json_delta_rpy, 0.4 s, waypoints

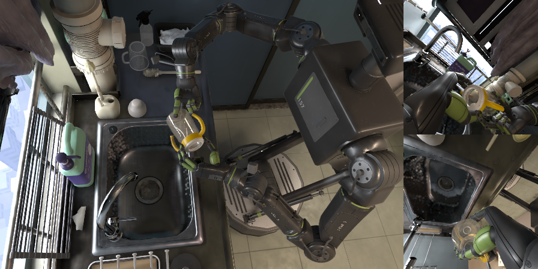R 473 -112 188, 38 92 -14, -35 0 -94, 72, tips 13 0 126, 23 89 129, 6 84 126, -10 43 56, -22 41 51. L 453 -13 197, 21 -97 -8, -98 -21 -3, 57, tips 17 -11 124, 24 -84 125, 6 -83 125, -10 -43 56, -22 -41 51. Base. Camera 604 323 1015, -20 -40 -89, -96 26 10

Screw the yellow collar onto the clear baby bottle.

{"right": {"position": {"x": -0.1, "y": 1.6, "z": -0.1}, "rotation": {"roll": 0.0, "pitch": 0.3, "yaw": 0.1}, "grip": 0.59, "thumb": {"thumb_x": 3.7, "thumb_y": 29.1, "thumb_z": 0.0}, "index": {"index_x": -0.8, "index_y": -6.0, "index_z": 0.9}, "middle": {"middle_x": 0.0, "middle_y": -21.1, "middle_z": -5.0}, "ring": {"ring_x": -0.4, "ring_y": -0.6, "ring_z": 0.0}, "little": {"little_x": 0.7, "little_y": -0.8, "little_z": 0.9}}, "left": {"position": {"x": -0.5, "y": -1.6, "z": -3.2}, "rotation": {"roll": 18.9, "pitch": -48.9, "yaw": -14.8}, "grip": 0.44, "thumb": {"thumb_x": 1.3, "thumb_y": -39.1, "thumb_z": -10.1}, "index": {"index_x": -1.8, "index_y": 21.8, "index_z": -3.0}, "middle": {"middle_x": 0.0, "middle_y": 20.5, "middle_z": -5.0}, "ring": {"ring_x": -0.1, "ring_y": -0.2, "ring_z": -0.4}, "little": {"little_x": 0.4, "little_y": 0.0, "little_z": 0.1}}}
